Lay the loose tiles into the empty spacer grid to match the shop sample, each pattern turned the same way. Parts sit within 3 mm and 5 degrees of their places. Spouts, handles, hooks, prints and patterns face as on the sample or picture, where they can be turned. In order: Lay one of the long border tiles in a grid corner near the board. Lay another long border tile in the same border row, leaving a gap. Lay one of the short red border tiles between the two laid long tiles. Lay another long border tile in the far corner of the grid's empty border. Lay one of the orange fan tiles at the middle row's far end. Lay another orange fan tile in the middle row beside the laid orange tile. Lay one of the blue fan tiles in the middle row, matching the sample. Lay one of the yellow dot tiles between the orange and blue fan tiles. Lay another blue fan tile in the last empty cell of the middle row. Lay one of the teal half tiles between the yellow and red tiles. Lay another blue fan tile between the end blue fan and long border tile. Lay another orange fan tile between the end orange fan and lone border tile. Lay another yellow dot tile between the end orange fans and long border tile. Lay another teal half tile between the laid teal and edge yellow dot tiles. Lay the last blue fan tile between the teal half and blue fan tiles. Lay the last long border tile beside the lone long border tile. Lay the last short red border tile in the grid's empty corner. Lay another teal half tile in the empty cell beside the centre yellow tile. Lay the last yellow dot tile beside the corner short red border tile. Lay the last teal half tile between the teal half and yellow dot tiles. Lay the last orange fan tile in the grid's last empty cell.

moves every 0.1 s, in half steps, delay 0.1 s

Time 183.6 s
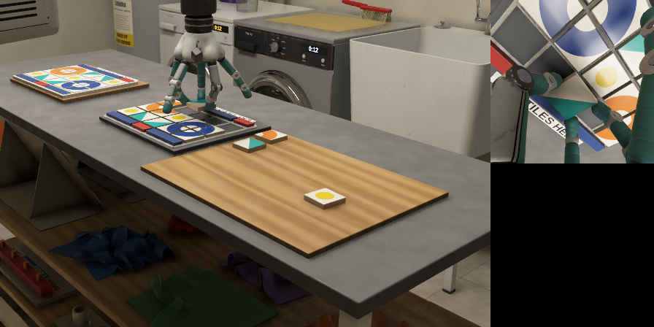C521 R475595595500600500438500579050t500467647i601467638m519527646r480526646l398467638e442456534

R491506514
R496502507501496499500
hold
hold
R500498497m500496499r500497500
hold
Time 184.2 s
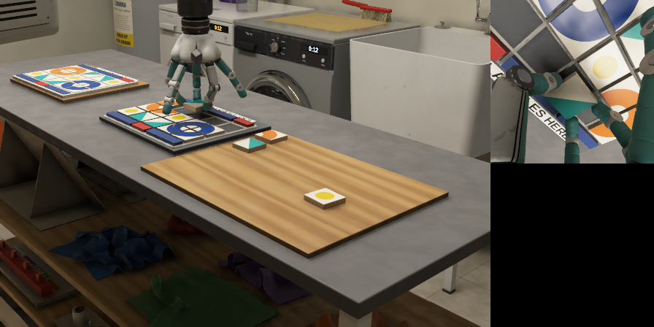C521 R474596598500600500435500576050t500467647i601467638m519527646r480526646l398467638e441459536

hold
hold
R501498496
R503498494
hold
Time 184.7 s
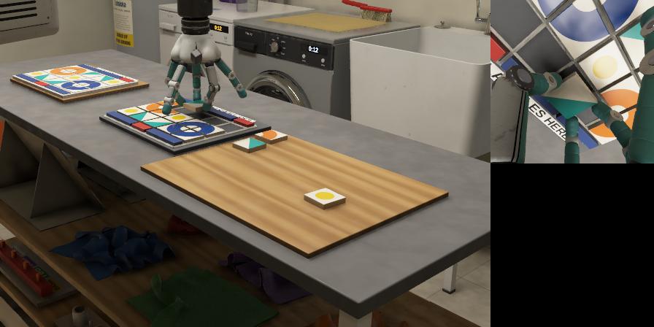C521 R474596598500600501435500576050t500467647i601467638m520527646r480527647l398467638e441459536

hold
hold
R501506499
R501516499t500504499m499498499
R501518499t500501500m500499500r500499500
R501514499t500499500m500501500r500501500
